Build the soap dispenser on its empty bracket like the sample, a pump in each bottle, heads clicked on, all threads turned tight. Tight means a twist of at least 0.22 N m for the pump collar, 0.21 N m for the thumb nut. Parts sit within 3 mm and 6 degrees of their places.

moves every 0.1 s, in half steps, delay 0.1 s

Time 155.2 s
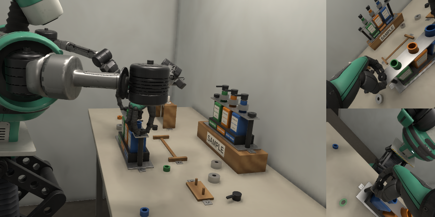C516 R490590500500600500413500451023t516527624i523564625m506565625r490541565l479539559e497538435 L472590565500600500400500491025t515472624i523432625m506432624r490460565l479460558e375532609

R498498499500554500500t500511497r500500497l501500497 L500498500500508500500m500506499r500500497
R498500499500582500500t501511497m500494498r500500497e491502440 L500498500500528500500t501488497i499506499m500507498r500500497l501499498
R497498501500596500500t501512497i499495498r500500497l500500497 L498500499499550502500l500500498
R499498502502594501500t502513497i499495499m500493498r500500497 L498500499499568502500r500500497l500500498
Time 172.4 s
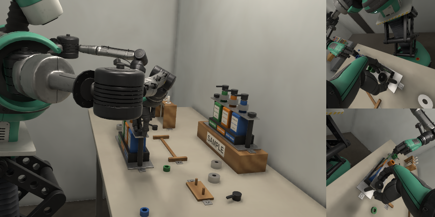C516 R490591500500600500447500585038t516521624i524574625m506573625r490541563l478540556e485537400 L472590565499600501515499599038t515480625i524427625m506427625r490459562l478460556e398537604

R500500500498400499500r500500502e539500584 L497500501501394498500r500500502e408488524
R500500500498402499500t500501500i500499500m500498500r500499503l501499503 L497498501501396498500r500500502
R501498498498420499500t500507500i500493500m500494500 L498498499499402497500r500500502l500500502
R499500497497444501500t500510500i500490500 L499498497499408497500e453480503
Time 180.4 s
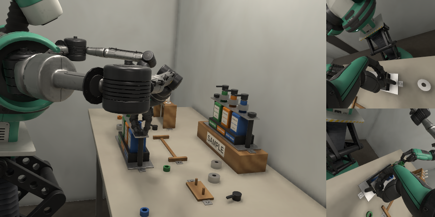C516 R489591500499600500437500578020t510529623i523562624m507566625r490543555l478542550e488536404 L471591566499600500566500575016t520468623i524440624m507434625r490457556l478458551e410538598

R504498500501556498500t514533486i498490496m498483492 Lt487481492m499512495
R504498500503552499500m498482492 Lt486478491i499506499m499513495
R504496500503540499500t515532487m500483493 Lt486476489i499507498m499514494
R506496502501522498500t516531487i498491497 Lt486475489
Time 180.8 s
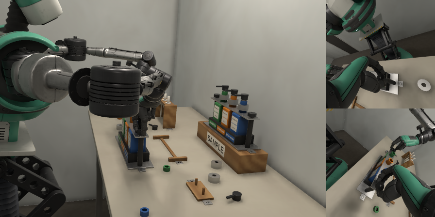C516 R489591500499600500469500595018t508529623i524561624m505566625r490543555l478542550e483535397 L471591566499600500566500575015t520468623i524441624m507435625r490457556l478458551e410538598

Lt487477490i499505498
Rt518530487 Lt487480491i499504499m499513495
Rt519529489i497492498m498484493 Lt487481492i499503499m499512495
Rt511516496i498496499m499491497 Lt493489496i500502499m500507497
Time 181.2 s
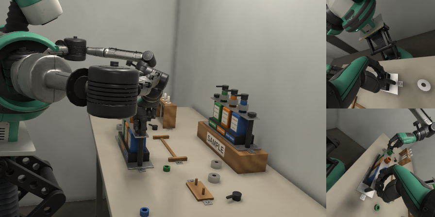C516 R489591500500600500474500596019t509530623i525561624m507566625r490543555l478542550e482535396 L471591566499600500566500575015t520468623i524441624m507435625r490457556l478458551e410538598

Rt500502500i500499500m500499500 Lt499499500i500501500m500501500
R504498500t499499500i500501500m501501500 Lt500501500i500499500m500499500
Rt500499500i500502500m501502500 Lt499501500i500499500m500498500
Rt501499500i500503500m501502500 Lt497501500i500498500m500498500
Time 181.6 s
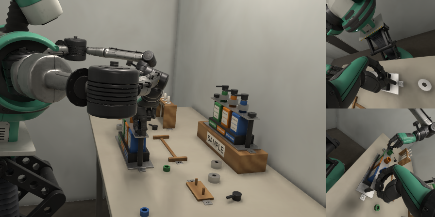C516 R489591500500600500474500597022t507527624i526561624m506567625r490543555l478542550e482535395 L471590566500600500566500575018t523470624i525439625m507433625r490457556l478458551e410538597

Rt501498500i500503500m500502500 Lt497502500i500498500m500497500
R503492499t503491500i500508500m500507500r500499502l500499501 L505498496500490500500t494508500i500490500m500493500r500501502l500501501
R503480499t504493500i499510500m500505500r500498506l501498505 L502498497500470500500t491510500i500487500m500495500r500502506l501502505
R507462493500506500500t504496501i498507501m500502500 L499500497501444498500t491510500i499487500r500501504l500501504
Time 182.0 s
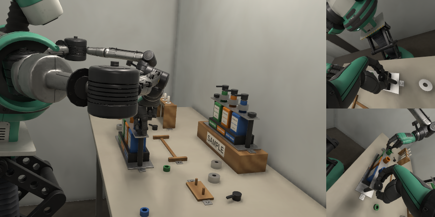C516 R490589500500600500475500597036t511521624i526570625m507573625r490541558l478541552e482535395 L472590565500600500559500581033t518477624i525430625m507427625r490458558l478460553e409539598

R521442482500516500500t504496501i498506501m500503500r500499503l500499503 L497500501501418498500t496504500i499496500r500503504l500501503e434500536
R542434468500526500500r500500502l501498503 L496500502501400498500t500500501r500502504l500500502
R565442451500534500500r500500502l501499503 L497498501500392500500e407494538
R582452439500538500500 L498500499498390499500l501500502
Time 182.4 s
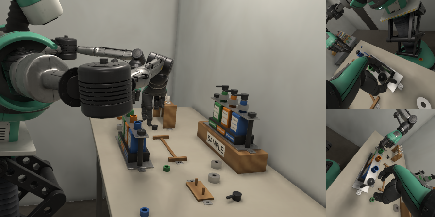C516 R497578495500600501488499599043t514517625i524576626m507576625r490541562l479539556e479534392 L472590565500600501506499600039t515481624i524426625m507427625r490461563l478460556e398539604

R590460434499538502500r500500502 L500500500499390497500r500500502
R593466434499538502500r500500502l500500501 L500498500499402497500t500495500i500503501m499504501r500499502l501501503e422482514
R591474432498540499500r500500502l500500501 L498498499499424497500t500494500i500509501m499510501
R592476431498540499500r500500502l500500501 L498498499499450497500t500494500i500511500m500505500
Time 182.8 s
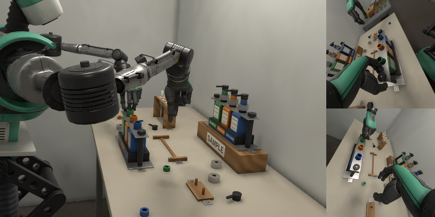C516 R516570481499600501517500599044t514517625i524576626m507576625r490541564l479538558e473534386 L472590565500600500437499577035t515478625i524427625m506429626r490460566l479461559e380536609

R594480432498540499500 L498500499500476500500t500495500i500506500m500506500
R589482436498538499500 Lt500495500i500504500m500501499
R580486442498536499500 Lt500497499i499502499m500504498
R562490455499532497500 L499500502500510500500t501484495i499509497m500510496r500500498l500499498
